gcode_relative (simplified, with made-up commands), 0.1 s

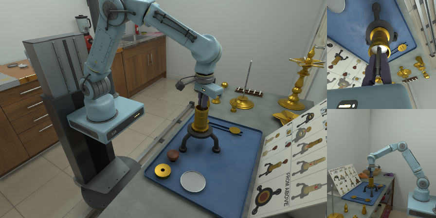R 584 69 210, 0 1 -100, -89 46 1, 11. Base. Camera 786 -509 552, -46 71 -52, 85 53 -3

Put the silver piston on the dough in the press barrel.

G91 G1 X0.1 Y-0.1 Z-0.5 A0.0 B0.0 C0.0 S51.3
